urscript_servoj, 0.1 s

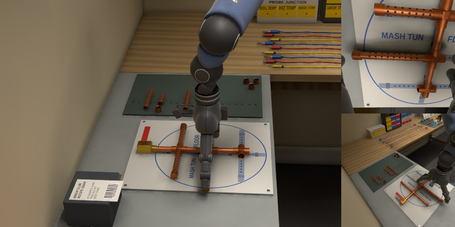R joints 121 3 -120 111 -56 18 -103, 628 119 51, 3 -4 -100, 48 -88 5, 152, tips 0 -104 169, 15 102 171, -15 102 171. Torso joints 552. Base. Camera -17 1129 913, 51 -68 -52, -82 -58 -5
servoj([2.1168, 0.0555, -2.0984, 1.9413, -0.9801, 0.3216, -1.8045])
rq_move(0)
set_thumb([0.000, -0.104, 0.169])
set_index([0.015, 0.102, 0.171])
set_middle([-0.015, 0.102, 0.171])
set_torso([0.552])
set_base([0.000, 0.000, 0.0000])

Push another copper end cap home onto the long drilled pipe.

servoj([2.1124, 0.0532, -2.0994, 1.9405, -0.9793, 0.3173, -1.8019])
set_thumb([0.000, -0.103, 0.169])
set_index([0.015, 0.103, 0.171])
set_middle([-0.015, 0.103, 0.171])
set_base([0.000, 0.000, 0.0003])
